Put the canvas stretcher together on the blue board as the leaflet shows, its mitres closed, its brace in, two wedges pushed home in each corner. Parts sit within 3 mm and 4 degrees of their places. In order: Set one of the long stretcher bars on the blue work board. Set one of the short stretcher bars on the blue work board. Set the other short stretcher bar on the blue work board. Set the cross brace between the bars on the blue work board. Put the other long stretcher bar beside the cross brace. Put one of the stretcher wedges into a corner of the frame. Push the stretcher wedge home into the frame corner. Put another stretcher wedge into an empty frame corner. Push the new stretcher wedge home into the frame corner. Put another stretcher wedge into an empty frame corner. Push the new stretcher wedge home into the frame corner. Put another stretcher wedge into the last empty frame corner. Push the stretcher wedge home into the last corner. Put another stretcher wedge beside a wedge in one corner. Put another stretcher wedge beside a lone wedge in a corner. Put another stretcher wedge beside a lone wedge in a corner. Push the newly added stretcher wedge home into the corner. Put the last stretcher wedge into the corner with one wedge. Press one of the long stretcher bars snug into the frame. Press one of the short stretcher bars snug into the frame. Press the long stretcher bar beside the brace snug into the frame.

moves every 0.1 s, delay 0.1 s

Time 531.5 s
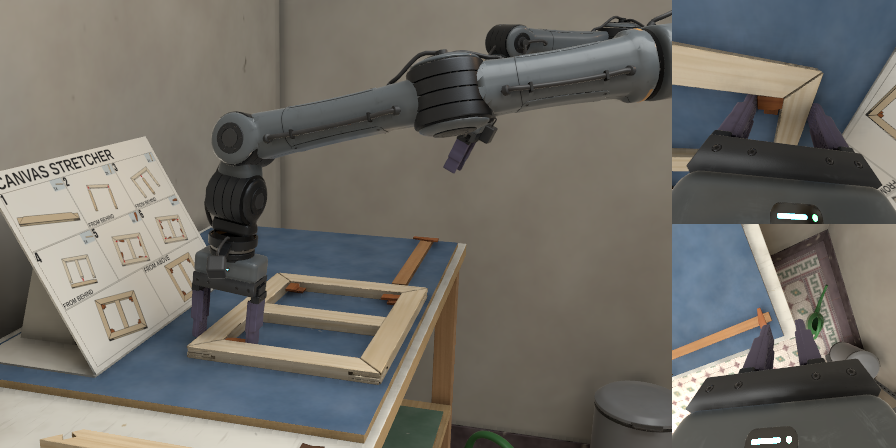C514 R564575667463591519546500589032e657507683 L459613512490599503405489529079e535521493

hold
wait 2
R489515492500496498500e487495495 L500485500e500500499
R479529483499492497500e475499490 L502469501500501500500e500482483
R474533480498491497500 L506463505500507501500e499471469
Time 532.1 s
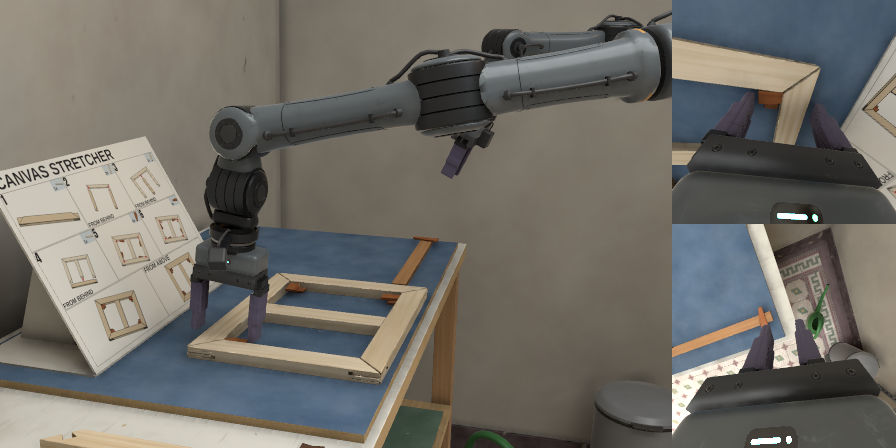C514 R560581664464592517540499591032e651506681 L459606512489599504405489530079e535518490

R477533480498491496500 L513466515500514502496e503477469
R482528484499492497500 L522474528500523504500
R485522488500494498500 L528482538500530505495
R490516492500496499500 L530487541499532506500
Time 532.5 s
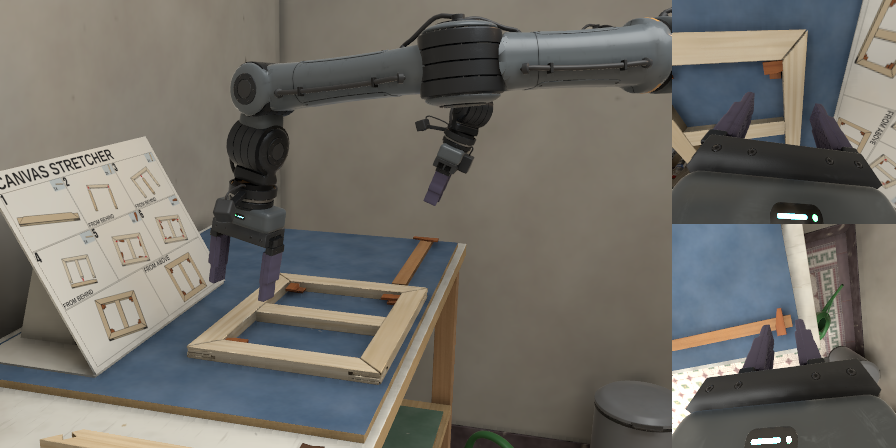C514 R551593656467594511530499596032e640512675 L468594523485599507421484559079e536511476

R494510495499498499500 L530487541498533507500
R497503498 L530487541498533507496
L530487542498533508500
L530487542497532508500e499492502
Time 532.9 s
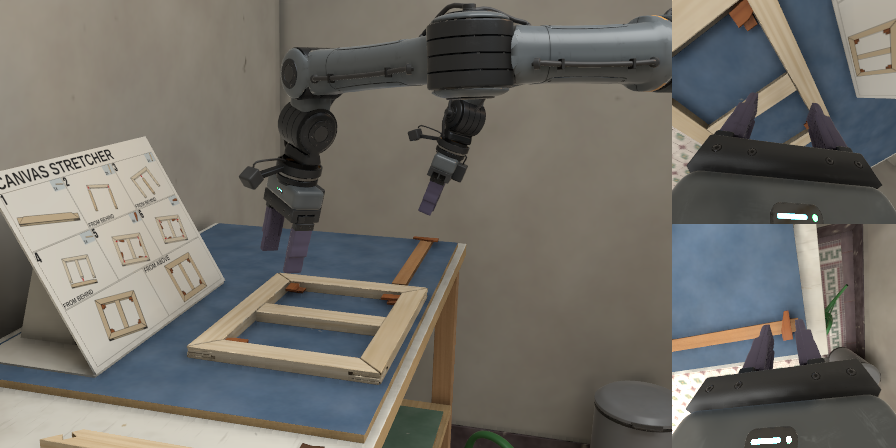C514 R549596655468594509528500596032e638513674 L481588541478597513462479590070e537508473

R500500500 L530487541497532508495e498489508
L529486541496532509500e497492511
L530486540495532510500e497494512
L530487541495531511500e496492517
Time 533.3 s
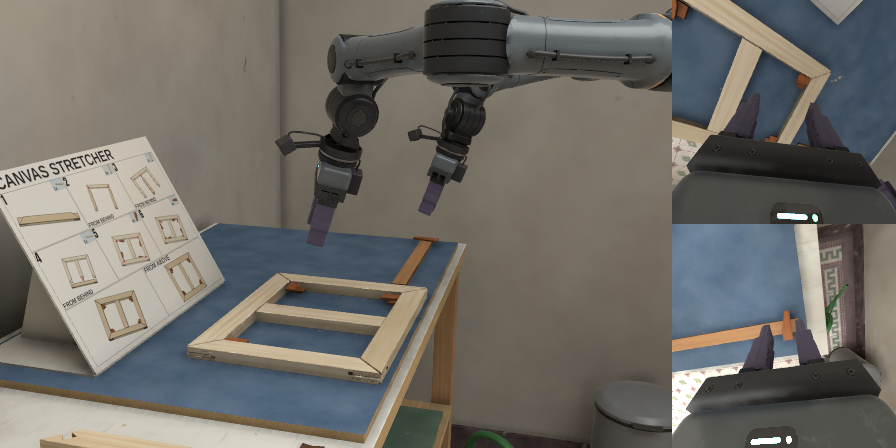C514 R549596655467594509528500596032e638513674 L495582559472594519512484598065e536504478

L529488540495530511496e496492520
L527488536495528510500e497491519
L522489530495524508500
L515492522496516506500
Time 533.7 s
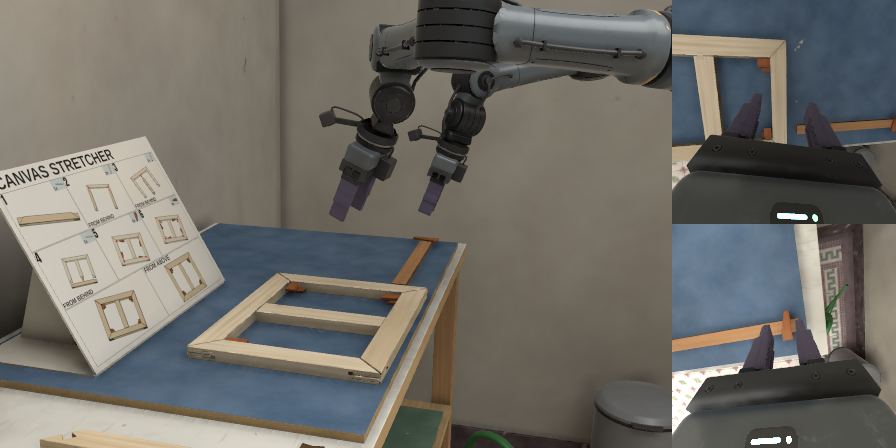C514 R549596655467594509528500596032e638513674 L505577574467591524549495587061e535502484

L510496513498510504500
L505498506
hold
L499500500500500500500
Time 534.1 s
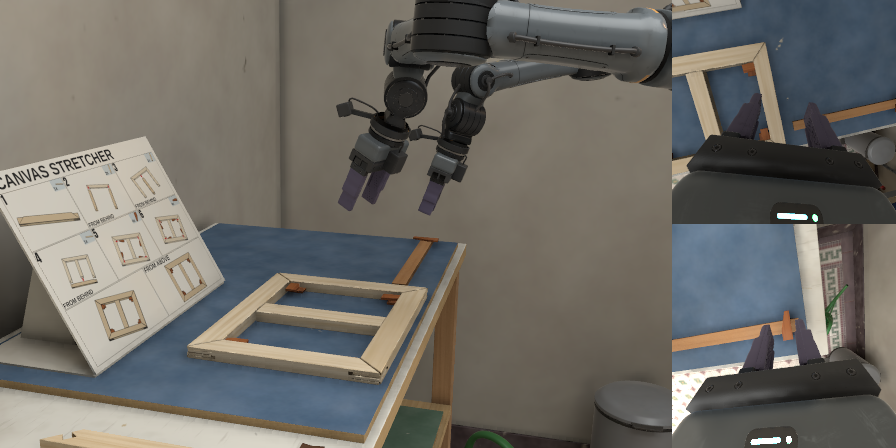C514 R549596655467594509528500596032e638513674 L509575579466590526560500580061e535500489

hold
R500502500
R500513500
R500525500
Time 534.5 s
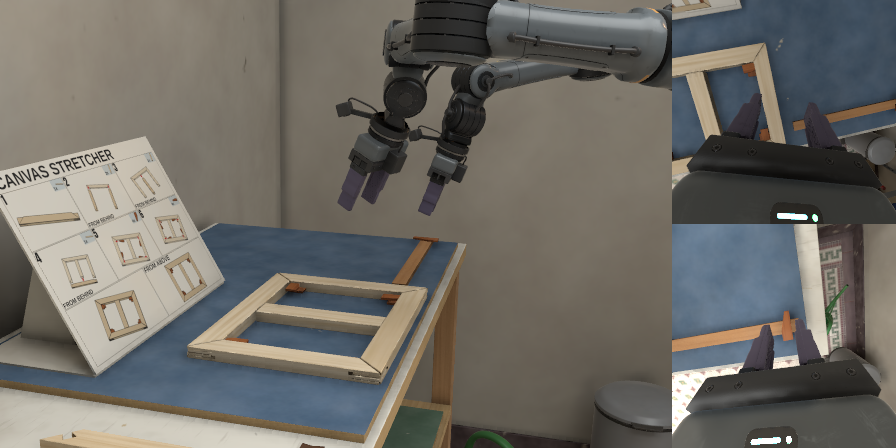C514 R549597655467594509528500596032e638513674 L509575579466590526561500580061e535500489

R501529500
R500526501501499501500
R500520501
R500513500
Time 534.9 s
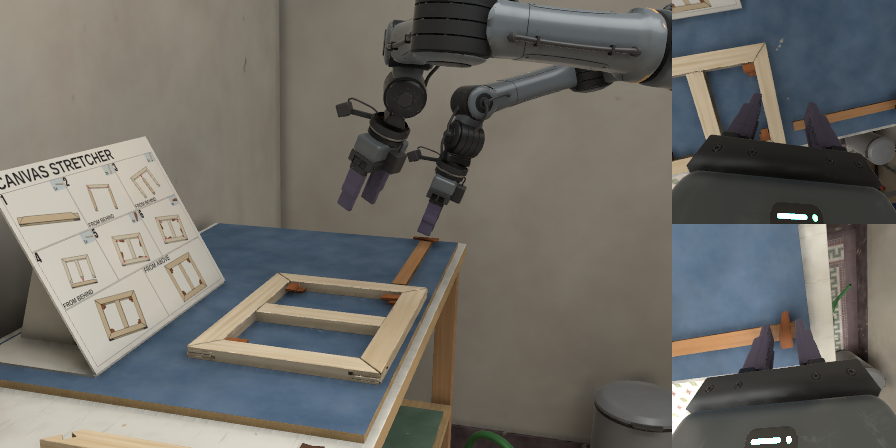C514 R549610655467594510527499596032e638520673 L509575579466590526560500580061e535500489

R500506500
R500502500
hold
R500500500499500500493
hold
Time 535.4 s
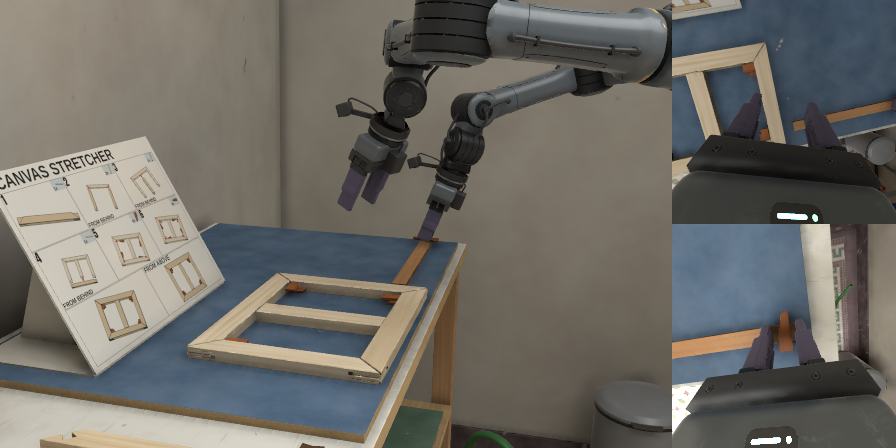C514 R549611655467594510527499596032e638521673 L509575579466590526560500580061e535500489

hold
hold
hold
R500500500500500500493
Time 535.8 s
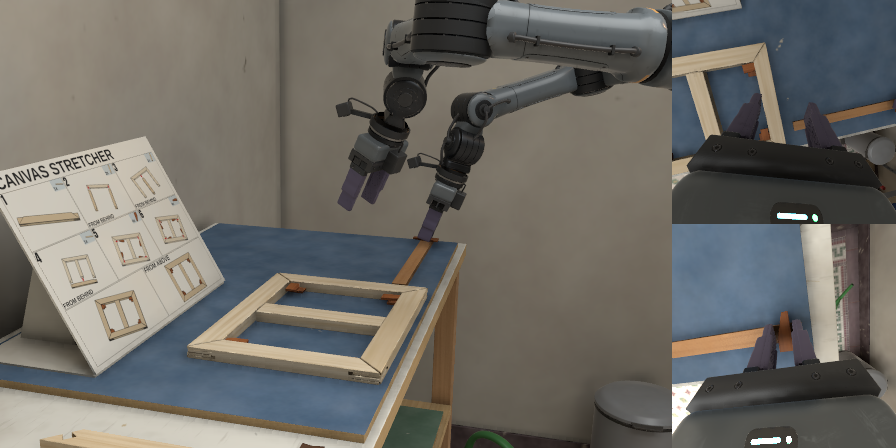C514 R549611655467594509527500596025e638521673 L509575579466590526560500580061e535500489

hold
R500500500501500500493
hold
hold
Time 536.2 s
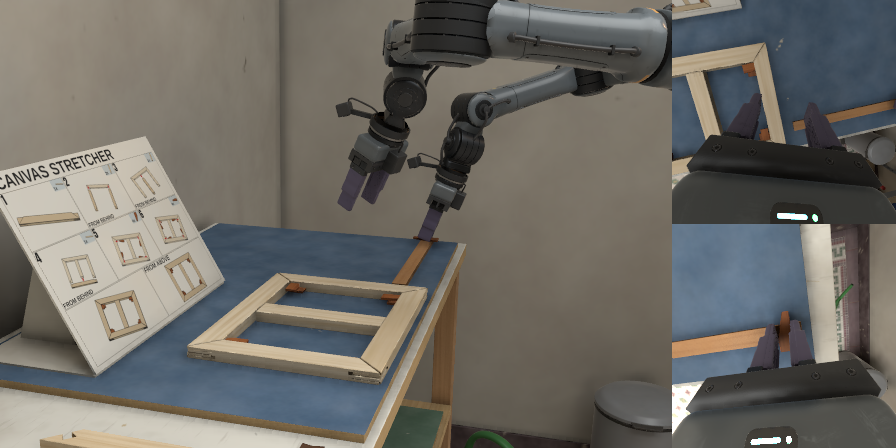C514 R549611655467594510527500596019e638521673 L509575579466590526560500580061e535500489

hold
hold
R500486500 L507503510511501491494
R499471499499500500500 L513506520523502481500
R497464496495501502500 L514505523527502478500
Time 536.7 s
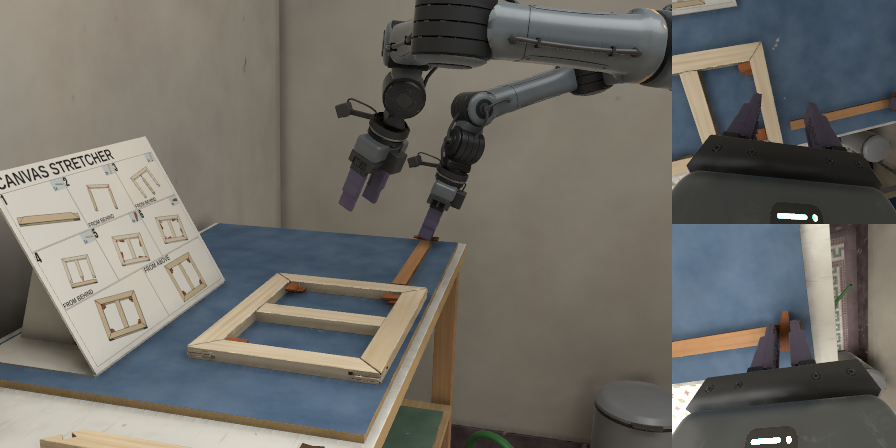C514 R549607655466594510527500596019e638518674 L511576582475590536560485578061e535505482

R494466491490502505500 L514503524527502478500
R487471483482502509500 L515502524527503477500
R482479475474503512500e519508510 L514502522527503477495e507528484
R480485471470503513500 L513501521527503477500e507528489
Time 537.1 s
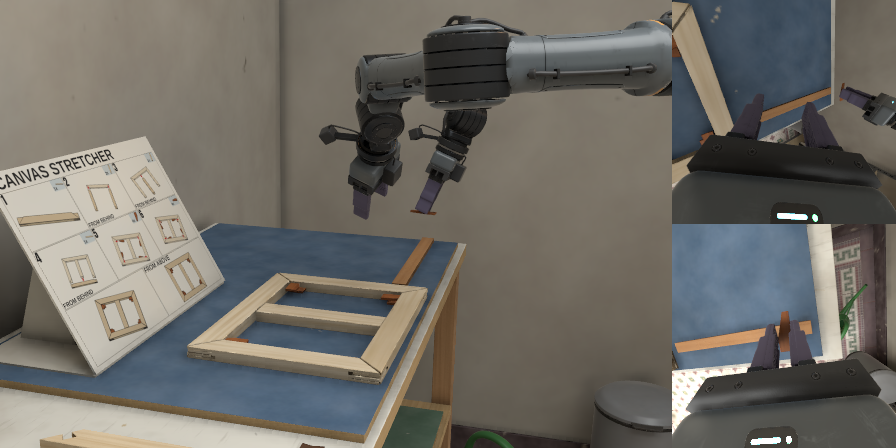C514 R546594651459591496528517594019e643517676 L516578591502576566552443564055e537514474

R479487471469502514500 L513500521527503477495e507532495
R479489472469502513500 L512499520527504477500e506537504
R480488474469502512500 L512499518526504477495
R480488474469502512500 L511499516524504479500
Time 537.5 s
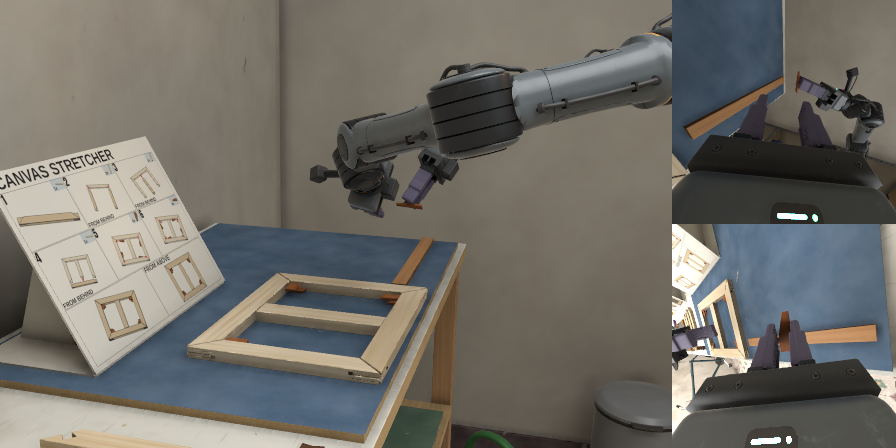C514 R536587636441568456524566571019e651529678 L522578601528534589524407528040e540531474

R481488474468501512500 L509500513520504482495
R482488474468500511500 L506500509514503487500
R482487475469499510500 L503500505509502493497
R484488478473498509500 L501499502505501497500
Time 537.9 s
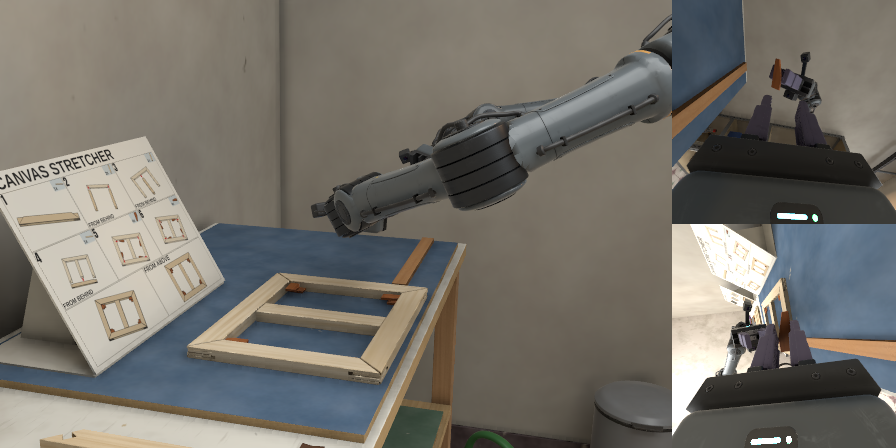C514 R529582627433536435513592538019e651540674 L526578606537505593503400504035e543542479

R487491482477498508500
R491494488484499505500
R495497493490500503500
hold
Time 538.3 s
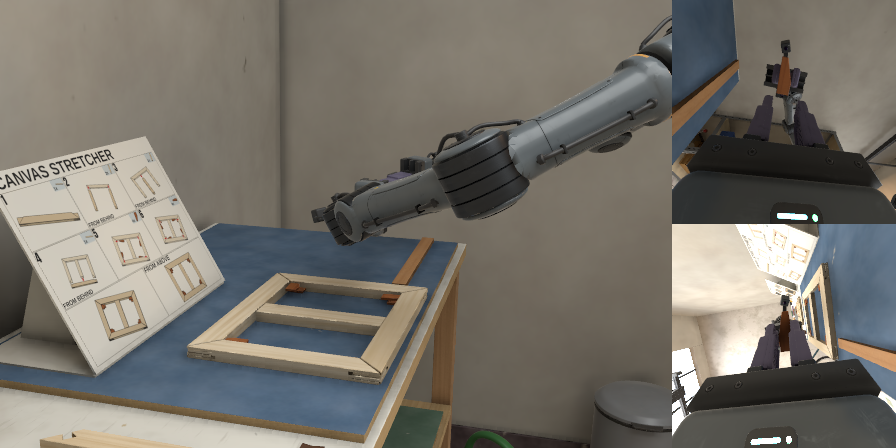C514 R523578619433503426501600503019e646553664 L526578606538500592500400500032e544544480

R500500499
hold
hold
L504500508
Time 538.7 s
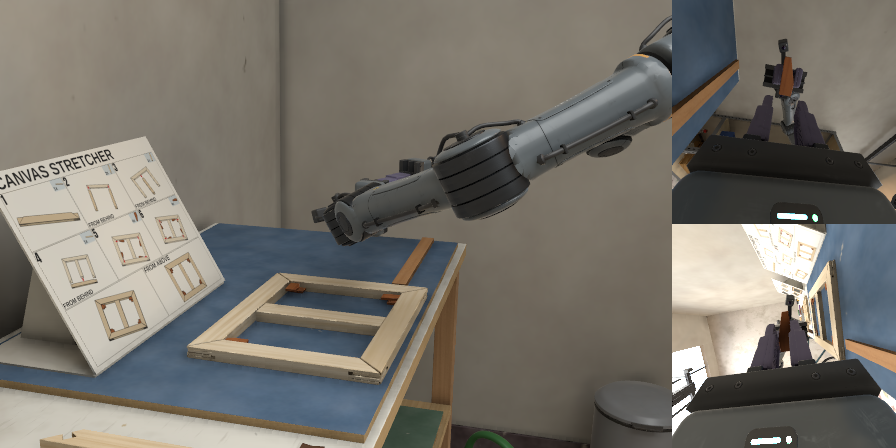C514 R522577618432501426500600501019e646553664 L526578606538500592500400500032e544544480

L508500516
L509500519
L507500516500499500500
L505500511
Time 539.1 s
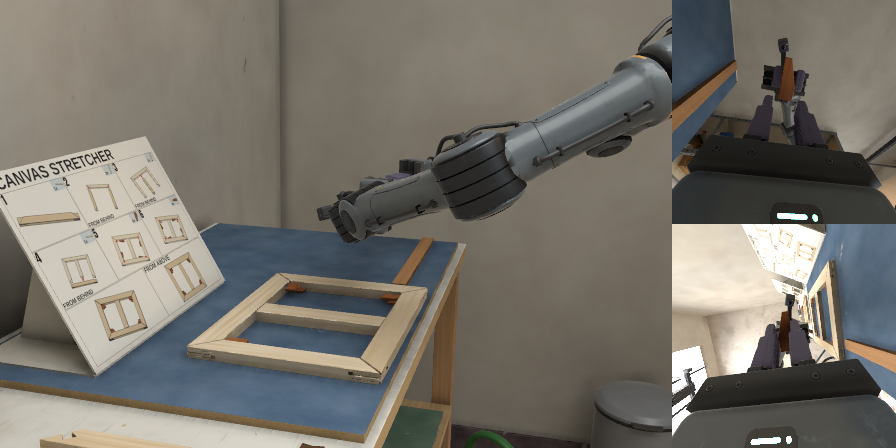C514 R523577618432501426500600501019e646553664 L529578612538500592500400500032e544546484

L504500507
L502500504
hold
hold
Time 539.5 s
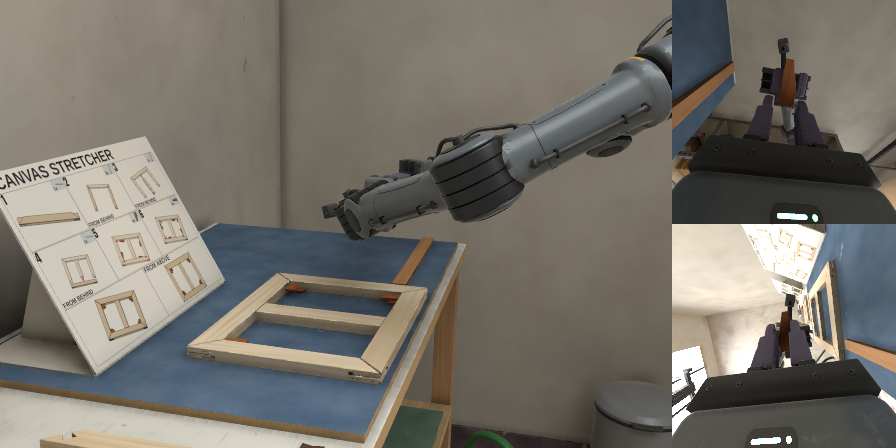C514 R522577618432501426500600501019e646553664 L530578615537500593500400500032e544547486

L500500500500500500495
hold
hold
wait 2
L500500500500500500495
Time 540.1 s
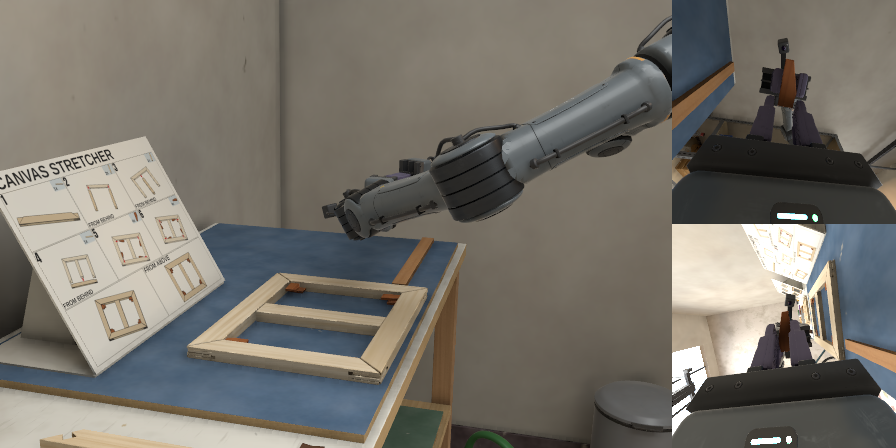C514 R522577618432501426500600501019e646553664 L530578615537500593500400500027e544547486

hold
L500500500500500500495
hold
L500501500500500500495
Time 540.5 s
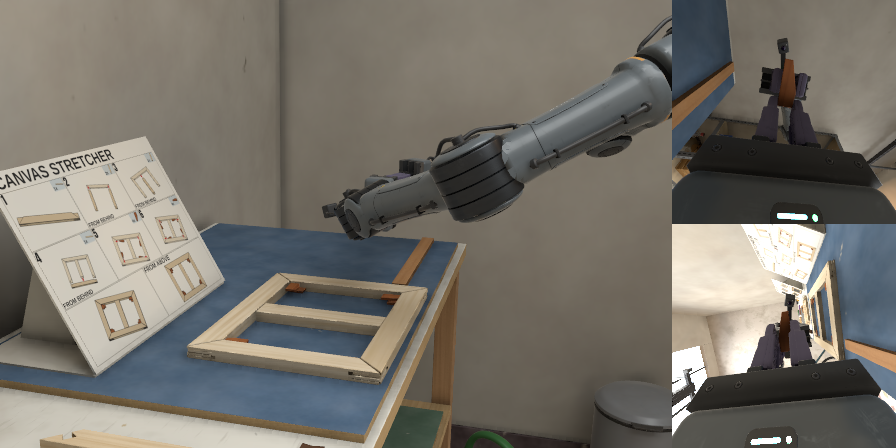C514 R522578618432501426500600501019e646553664 L530578615537500593500400500020e544547486

hold
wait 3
R500499500499499500513
hold
hold
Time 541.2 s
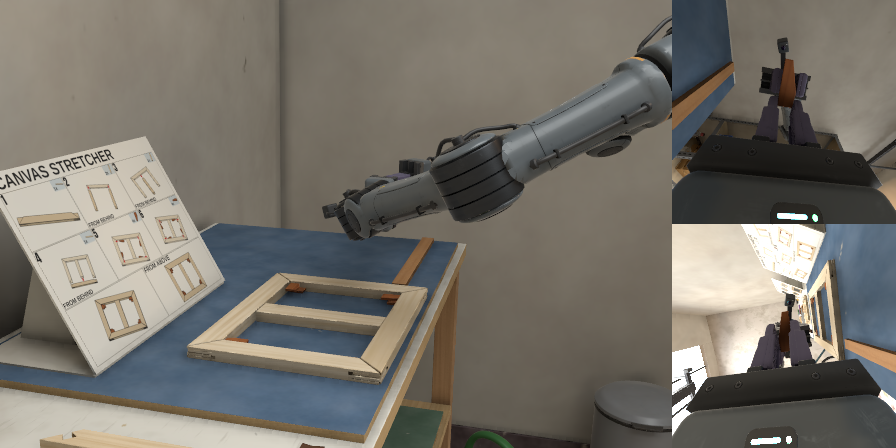C514 R523578618433501426500600501019e646553664 L530578616537500593500400500019e544547486

hold
hold
L500499500500500500505
hold
hold
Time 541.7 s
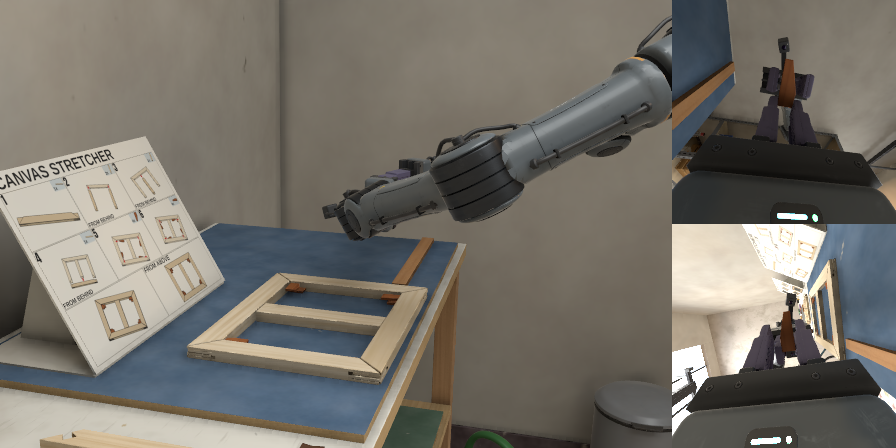C514 R522577618433501426500600501032e646553664 L530578615537500593500400500019e544547486

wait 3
R512500513501501500500 L493501484499500499500
R524500527504501499500 L487502467497500498500
R530501534513502495500 L487506457490500494500
R530501533522503491500 L488509456483499490500
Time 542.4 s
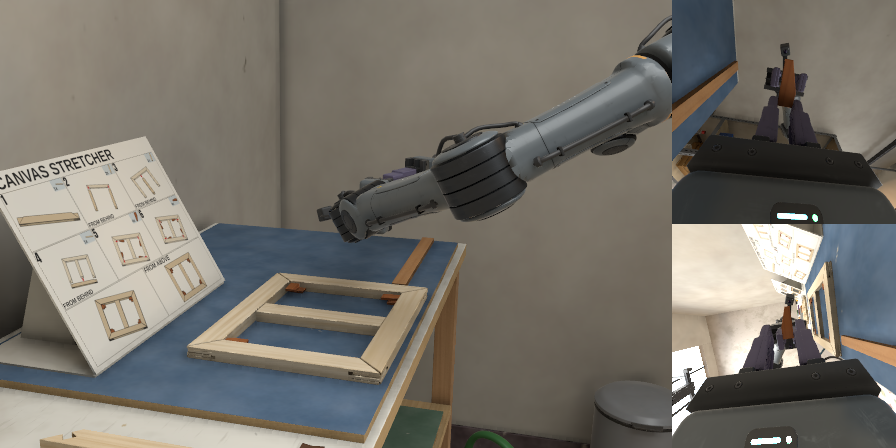C514 R529578626432506427502600506032e655549671 L527579606537503593498400504019e544543477

R527500532528504489500 L488511457477497487500
R525501530531504488500 L491513459473496485500
R525500529532504487500 L491514459471494485500
R526500530532504486500 L491514459471492485500
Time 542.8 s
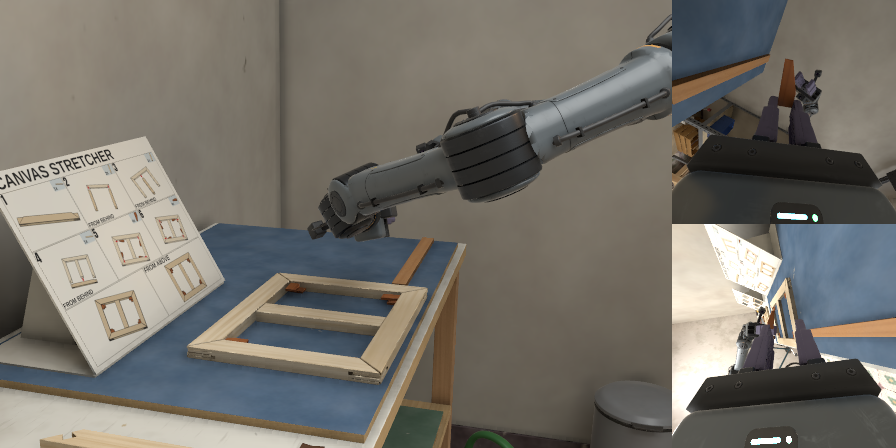C514 R540578638431541440517590541032e663536680 L523583589535525590479408533019e544535468

R526499531532503486500 L491514458471490486500e501476484
R526499531532502486500 L491514458472488487500e500477487
R526498531532502486500 L490513458472486488500
R526496531532502485500 L491513457473485489500
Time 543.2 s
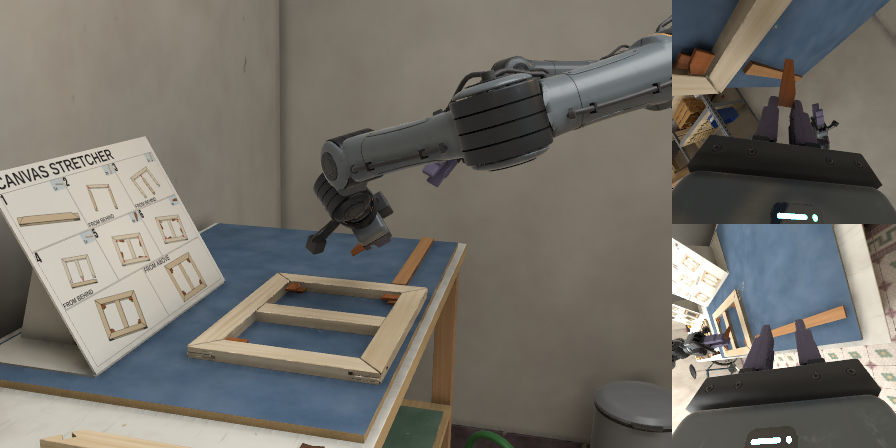C514 R553577653443579477537550579032e665518685 L518590569530557576451441564019e545523459

R524496529529502486500 L491512457473483490500
R520496524524502488500e482477496 L490512457473481491500e500494497
R514497517517501491500e485481496 L490512457474480493500e501491496
R508498510511501494500e489486496 L491513458475479495500e500490497
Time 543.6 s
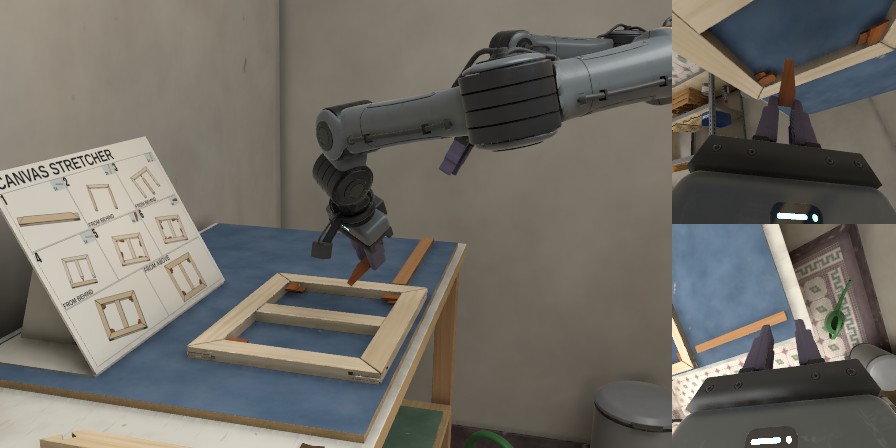C514 R562576664457590510544511589032e660510684 L515595552523578558429472565019e546520456

R504500504505501497500 L490512457476478496500e500494498
L490511456477477498500e499495499
L490511456477476500500e500496499
L490510457478475502500
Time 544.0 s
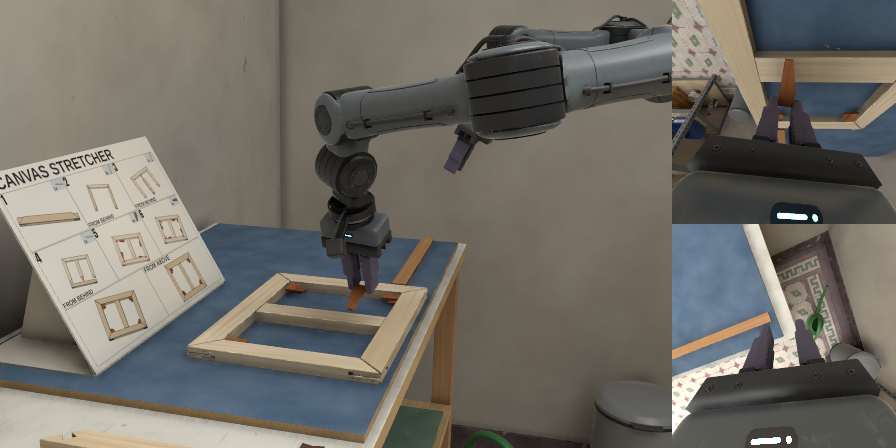C514 R565575667462590519545500589032e657506683 L510600530512595529408499539019e547516454

L490509462481477503500
R500500500 L492507468484481503500
L495505477488487503500
L497503487493492502500
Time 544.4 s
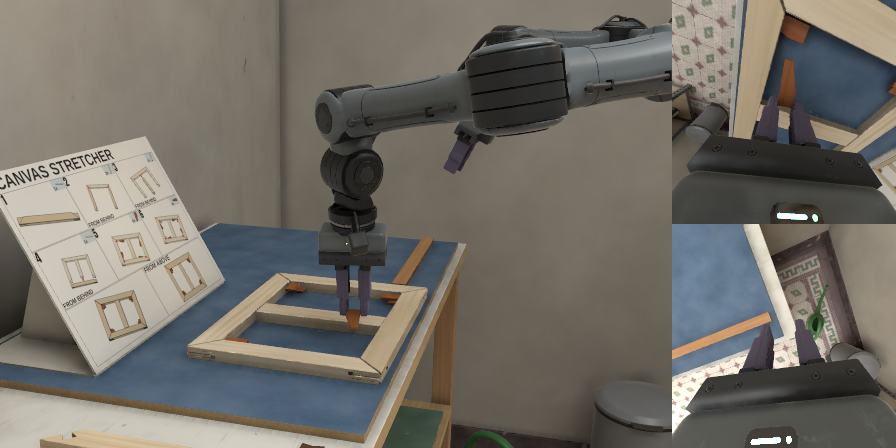C514 R565575667462590519545500589032e657506683 L506604515503600507400502510019e547516454

L498502494497496501500
hold
hold
hold
